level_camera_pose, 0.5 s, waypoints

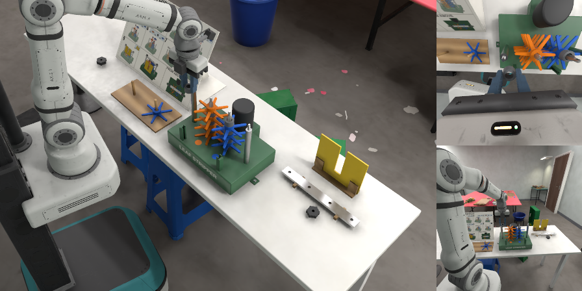R -79 1011 1125, -1 100 1, 77 2 -64, 27. Base. Camera 1252, 1 75 66, 100 -1 0
R480753531499600501577502436027 B500500500

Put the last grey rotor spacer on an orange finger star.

R497749524500600500569500427017
